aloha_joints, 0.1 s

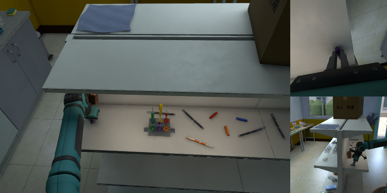R joints -44 -15 115 -6 64 20, 435 338 23, 26 13 -96, -44 90 0, 12. Base. Camera 69 -292 923, 53 41 -74, 58 -82 -4
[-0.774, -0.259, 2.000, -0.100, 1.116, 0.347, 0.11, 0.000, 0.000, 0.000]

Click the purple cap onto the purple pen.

[-0.707, -0.280, 1.974, 0.041, 1.169, 0.421, 0.00, 0.000, 0.000, 0.000]
